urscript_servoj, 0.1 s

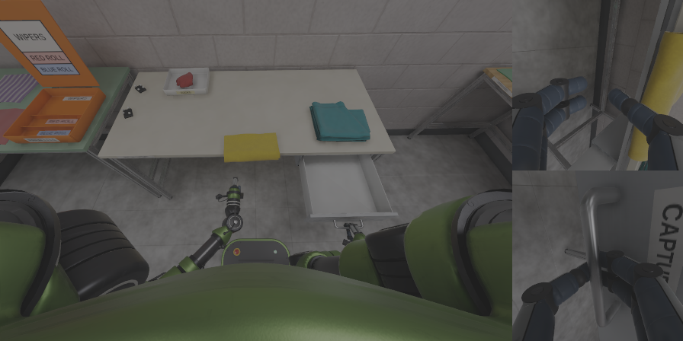R joints 81 -15 92 12 -76 -85, 257 -479 651, 79 2 -62, 62 1 79, 0, tips 0 -6 142, 12 -1 143, -12 -2 143. L joints -39 -25 99 -108 -42 -66, 449 99 755, 77 1 -64, 64 0 77, 22, tips 0 20 146, 12 -19 147, -12 -19 147. Torso joints 588. Base. Head 0 62. Camera 96 -2 1575, 47 0 -88, 0 -100 0
servoj([1.4058, -0.2644, 1.6112, 0.2148, -1.3216, -1.4768]) # right
rq_move(255) # right
set_thumb([0.000, -0.006, 0.142]) # right
set_index([0.012, -0.001, 0.143]) # right
set_middle([-0.012, -0.002, 0.143]) # right
servoj([-0.6799, -0.4373, 1.7320, -1.8932, -0.7327, -1.1487]) # left
rq_move(210) # left
set_thumb([0.000, 0.020, 0.146]) # left
set_index([0.012, -0.019, 0.147]) # left
set_middle([-0.012, -0.019, 0.147]) # left
set_torso([0.588])
set_base([0.000, 0.000, 0.0000])
set_head([-0.0009, 1.0826])

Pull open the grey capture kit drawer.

servoj([1.4095, -0.2720, 1.6358, 0.2125, -1.3379, -1.4763]) # right
set_thumb([0.000, -0.003, 0.141]) # right
set_index([0.012, -0.003, 0.142]) # right
set_middle([-0.012, -0.004, 0.142]) # right
servoj([-0.6788, -0.4383, 1.7316, -1.8958, -0.7323, -1.1453]) # left
rq_move(209) # left
set_thumb([0.000, 0.021, 0.145]) # left
set_head([-0.0019, 1.0825])
